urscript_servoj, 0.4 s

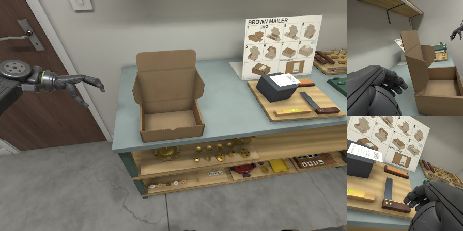R joints 24 103 -50 68 139 -33 -20, 410 -697 144, 17 16 -97, 89 -46 8, 68, tips 13 -1 104, 17 80 105, 4 80 105, -10 81 102, -23 78 91. L joints 71 50 -68 67 138 -69 -43, 573 206 172, -26 -55 -79, -58 74 -33, 61, tips 12 -3 105, 18 -76 105, 3 -76 105, -10 -77 102, -23 -78 91. Torso joints 676. Base. Head -8 49. Camera 130 -12 544, 65 -9 -75, -13 -99 0
servoj([0.4109, 1.8004, -0.8683, 1.1859, 2.4273, -0.5819, -0.3565]) # right
rq_move(39) # right
set_thumb([0.013, -0.001, 0.104]) # right
set_index([0.017, 0.080, 0.105]) # right
set_middle([0.004, 0.080, 0.105]) # right
set_ring([-0.010, 0.081, 0.102]) # right
set_little([-0.023, 0.078, 0.091]) # right
servoj([1.2353, 0.8660, -1.1861, 1.1641, 2.4010, -1.2127, -0.7520]) # left
rq_move(63) # left
set_thumb([0.012, -0.003, 0.105]) # left
set_index([0.018, -0.076, 0.105]) # left
set_middle([0.003, -0.076, 0.105]) # left
set_ring([-0.010, -0.077, 0.102]) # left
set_little([-0.023, -0.078, 0.091]) # left
set_torso([0.676])
set_base([0.000, 0.000, 0.0000])
set_head([-0.1336, 0.8503])

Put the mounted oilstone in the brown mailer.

servoj([0.4119, 1.7926, -0.8663, 1.1738, 2.4275, -0.5884, -0.3623]) # right
rq_move(40) # right
set_index([0.017, 0.079, 0.106]) # right
set_ring([-0.010, 0.080, 0.102]) # right
set_little([-0.023, 0.081, 0.089]) # right
servoj([1.2368, 0.8648, -1.1875, 1.1676, 2.3984, -1.2095, -0.7481]) # left
rq_move(62) # left
set_thumb([0.012, -0.002, 0.105]) # left
set_middle([0.004, -0.076, 0.105]) # left
set_base([0.000, -0.009, 0.0148])
